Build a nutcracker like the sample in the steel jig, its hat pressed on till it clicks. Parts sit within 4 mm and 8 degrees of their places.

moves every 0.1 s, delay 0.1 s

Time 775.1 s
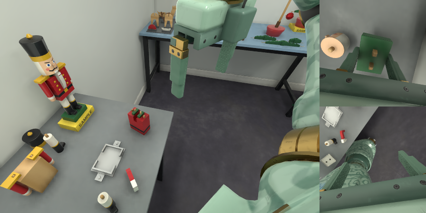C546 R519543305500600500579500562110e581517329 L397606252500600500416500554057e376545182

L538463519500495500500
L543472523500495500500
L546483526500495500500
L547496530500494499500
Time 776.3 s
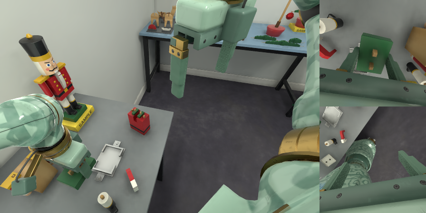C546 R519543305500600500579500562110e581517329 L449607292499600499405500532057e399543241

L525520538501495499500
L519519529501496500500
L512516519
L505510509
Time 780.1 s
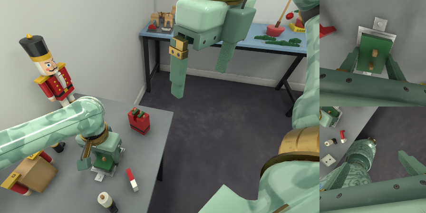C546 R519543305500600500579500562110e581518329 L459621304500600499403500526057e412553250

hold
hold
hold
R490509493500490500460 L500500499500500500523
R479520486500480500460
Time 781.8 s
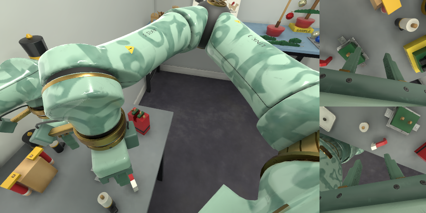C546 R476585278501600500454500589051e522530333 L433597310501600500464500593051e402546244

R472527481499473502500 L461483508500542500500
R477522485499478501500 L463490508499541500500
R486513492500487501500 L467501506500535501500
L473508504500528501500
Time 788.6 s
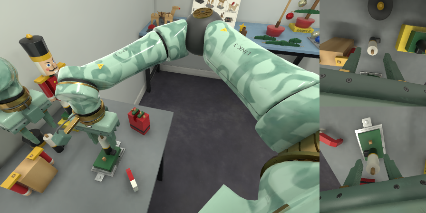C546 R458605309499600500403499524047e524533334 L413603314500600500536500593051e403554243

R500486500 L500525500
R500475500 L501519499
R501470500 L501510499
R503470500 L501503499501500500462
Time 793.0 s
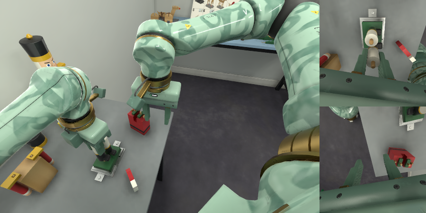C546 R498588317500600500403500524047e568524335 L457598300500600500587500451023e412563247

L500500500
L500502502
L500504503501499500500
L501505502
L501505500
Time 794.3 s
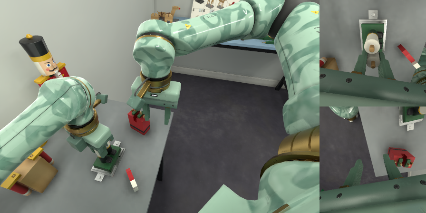C546 R498588317500600500403500524047e568524335 L457605301500600501588500452023e413569246

hold
hold
L500500500
hold
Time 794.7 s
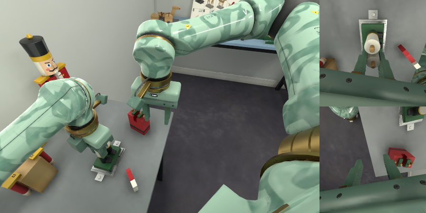C546 R498588317500600500403500524047e568524335 L457605301500600501588500452023e413569246

hold
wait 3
L501500499500500500524
hold
hold
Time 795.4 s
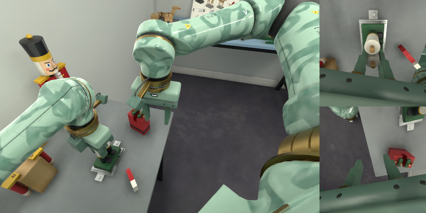C546 R498588317500600500403500524047e568524335 L457605300500600501588500452044e413569246

L500499500
hold
hold
L500488500
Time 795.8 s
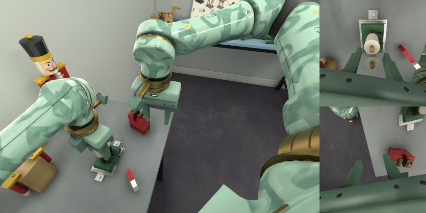C546 R498588317500600500403500524047e568524335 L457605301500600501588500452047e413569246

L500468500
L492458496500499500500
L479463489499497500500
R494501505500503500540 L465477482499495500500
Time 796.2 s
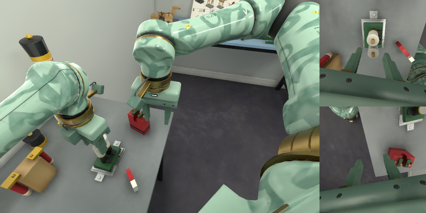C546 R498588317500600500403500524047e568524335 L455592299500600501588500453047e407556246

R484504517500508500540 L455492477500493500500
R474507527500513500540 L450502474500492500500e467505463
R468509534500517500511 L449506473499492499500e470509461
R468509534501517500500 L450507473499492500500e473508460
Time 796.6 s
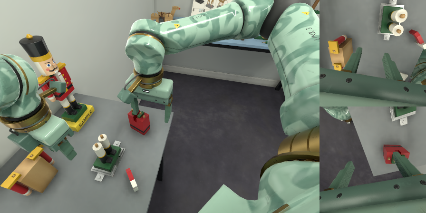C546 R490590326500600499407500538094e560526337 L436589290500600501593500462047e393556232

R472508530501515500500 L450507474499493500500
R481505521501510500500 L453506476499493500500
R492502509 L460505478499494500500
L472503485499496501500
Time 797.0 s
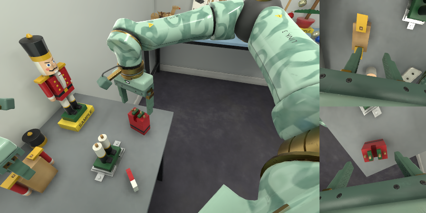C546 R481593337501600499416501554094e552527338 L415592280501600500596499473047e385558215

R501500500 L488501493
hold
R500500500 L500500500500500500500
hold
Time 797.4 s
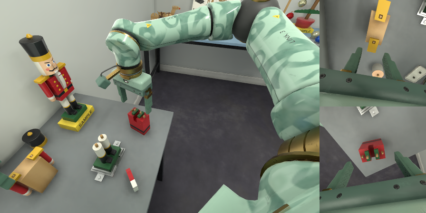C546 R480593337500600500416500554094e552527338 L410592277500600499597500475047e383558213

hold
R502512501500501500500 L501499499
R504526502500502501500
R503534501
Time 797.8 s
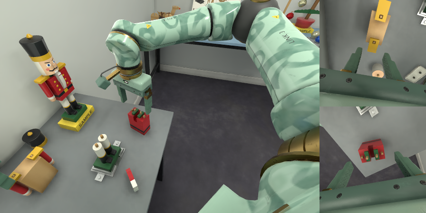C546 R481597338500600500416500555094e552530338 L410592277500600499597500475047e383558213

R501535500
R500530499
R501523499
R501512500
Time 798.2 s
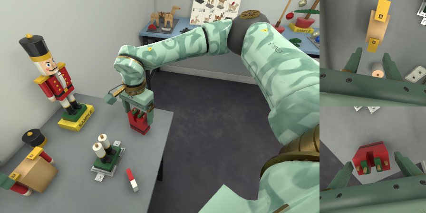C546 R481610338500600500417500555094e552537339 L410592277500600499597500475047e383558213

hold
hold
R500499499500500500462
hold
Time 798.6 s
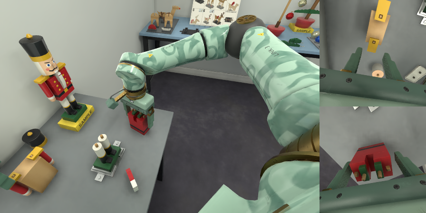C546 R481612338499600500417500555091e551537339 L410592277500600499597500475047e383558213

hold
hold
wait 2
R497485495500506500500
R492470489500512499500
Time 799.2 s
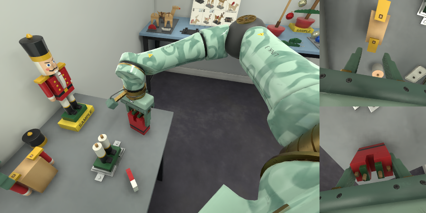C546 R481612338500600500417500556068e551537339 L410592277500600499597500475047e383558213

R487460481500519499500
R482457475500525499500
R481456474500528499500
R481456473500528500500
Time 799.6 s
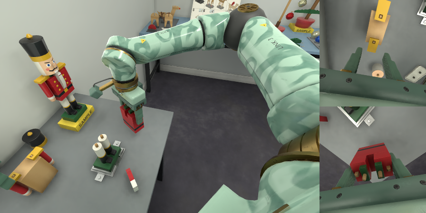C546 R475595329500600500439500579068e545529338 L410592277500600499597500475047e383558213

R481457473500528500500
R480460472500529499500
R477473468500534499500
R474488465500538499500
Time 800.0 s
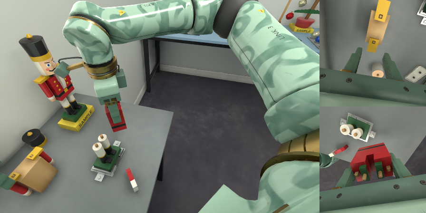C546 R466578318500600500478500598068e534522335 L410592277500600499597500475047e383558213

R477501469500533500500
R483507476500525500500
R492506487499514500500
R498501496
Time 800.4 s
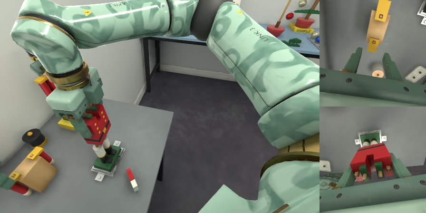C546 R457578306501600500522500598068e524525333 L410592277500600499597500475047e384558213

R500499499500501501500
hold
hold
R501500500
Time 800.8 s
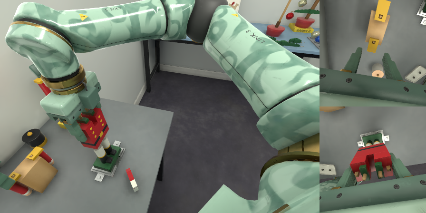C546 R457579305500600500524500597068e524525333 L410592277500600499597500475047e383558213

R502500500500501500500
R502501500500502500500
R501503500
R501504500
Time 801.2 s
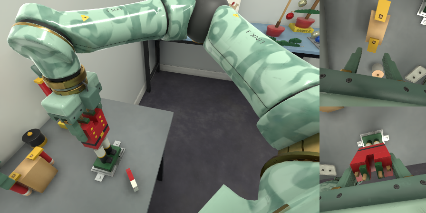C546 R457579306500600500526500597068e524526333 L410592277500600499597500475047e383558213

R501505500
R500505499
R500505499
R501507500
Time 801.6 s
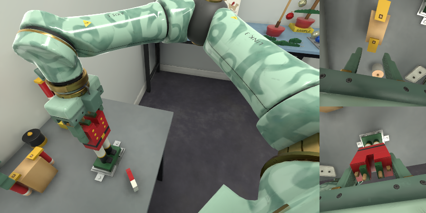C546 R457581306500600500526500597068e524527334 L410592277500600499597500475047e383558213

R500499500
hold
hold
hold
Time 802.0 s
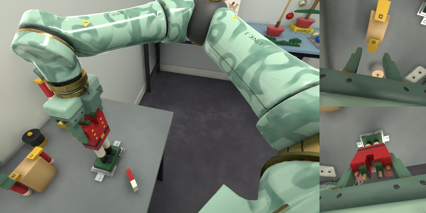C546 R457581306500600500526500597068e524526333 L410592277500600499597499475047e384558213

hold
hold
R501499500
R501497500
hold
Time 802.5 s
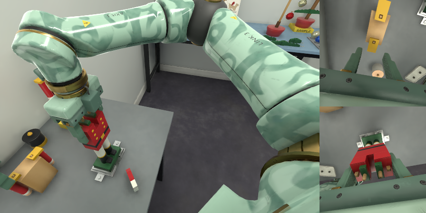C546 R457581306500600500526500597068e524526333 L410592277500600499597500475047e383558213

R501497499
R501499499500501500500
R500501500
R500504500
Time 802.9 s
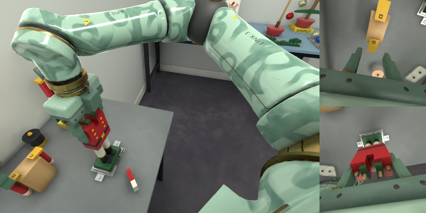C546 R457581306500600500526500596068e525526333 L410592277500600499597500475047e383558213

R501505499
R501507499
R500499500
hold
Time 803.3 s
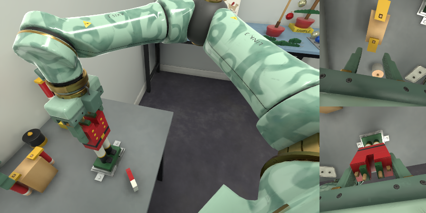C546 R457581306499600500526500596068e524527334 L410592277500600500597500475047e383558213

hold
hold
hold
hold
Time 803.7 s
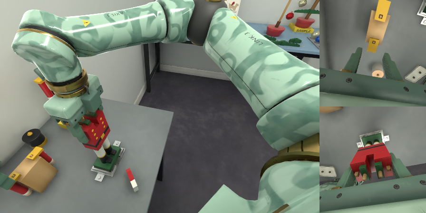C546 R457581306500600500526500596068e524526333 L410592277500600499597500475047e383558213

R501499499
R501498499
R501497499
hold
hold
